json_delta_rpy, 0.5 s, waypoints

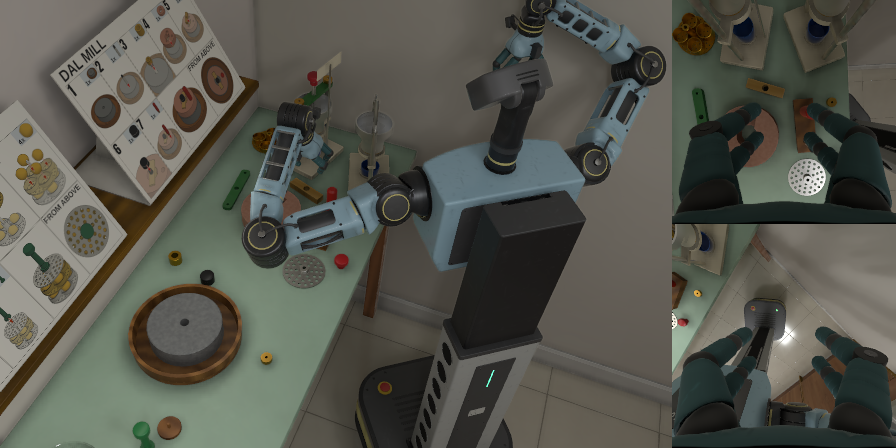R 342 -180 421, 0 1 -100, 9 -100 -1, 65, tips 19 -41 131, 19 41 131, -19 40 131, -19 -41 131. L 391 321 212, 31 -27 -91, -65 -76 1, 47, tips 19 32 131, 19 -32 131, -19 -32 131, -19 32 131. Base. Camera -866 666 1386, 64 -22 -73, -27 -96 4

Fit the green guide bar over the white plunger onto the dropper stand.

{"right": {"position": {"x": 0.2, "y": -0.2, "z": -0.1}, "rotation": {"roll": -0.1, "pitch": 0.0, "yaw": 0.0}, "thumb": {"thumb_x": 0.0, "thumb_y": -0.2, "thumb_z": 0.0}, "index": {"index_x": 0.0, "index_y": 0.2, "index_z": 0.0}, "middle": {"middle_x": 0.0, "middle_y": -0.3, "middle_z": 0.0}, "ring": {"ring_x": 0.0, "ring_y": 0.5, "ring_z": 0.0}}, "left": {"position": {"x": -16.8, "y": 26.6, "z": -18.2}, "rotation": {"roll": 2.8, "pitch": 3.0, "yaw": 2.8}, "thumb": {"thumb_x": 0.0, "thumb_y": 0.1, "thumb_z": 0.0}, "index": {"index_x": 0.0, "index_y": -0.1, "index_z": -0.1}, "middle": {"middle_x": 0.0, "middle_y": -0.1, "middle_z": 0.0}, "ring": {"ring_x": 0.0, "ring_y": 0.1, "ring_z": 0.0}}, "base": {"forward": 0.0, "left": -0.2, "turn_left": -0.1}}
